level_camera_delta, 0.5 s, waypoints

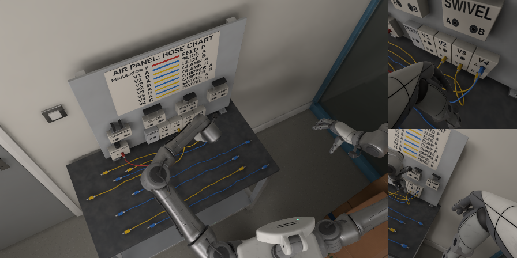R 578 1202 654, -27 96 12, -42 -22 88, 104, tips 9 -10 133, 25 112 135, 6 113 135, -11 113 131. L 110 1466 823, 46 81 36, 89 -40 -24, 13, tips 16 -30 122, 18 -71 124, 7 -47 80, -11 -44 71. Base. Camera 1598, 2 87 50, 100 -2 0

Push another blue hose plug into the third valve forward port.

R500500500i500500500m500500500r500500500 L630525507510561528501t501500500i500500500m500500500r500500500 B500500500
